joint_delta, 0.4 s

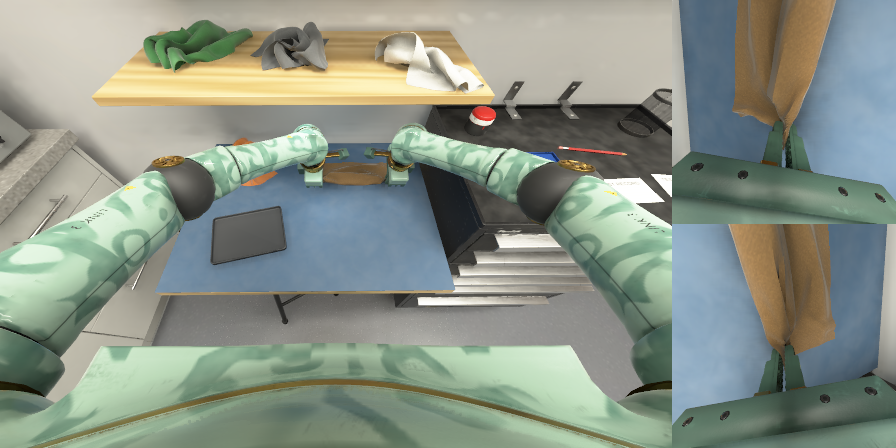R joints 74 21 -90 58 80 -68 -27, 638 -173 839, 34 1 -94, 94 1 34, 6. L joints 75 4 -92 46 80 -69 -20, 636 61 838, 34 -1 -94, -94 0 -34, 6. Torso joints 360. Base. Head 0 58. Camera 127 0 1382, 53 0 -85, 0 -100 0

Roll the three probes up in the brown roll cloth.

R500517495540495483530501 L500521496549497482535500 B500500500
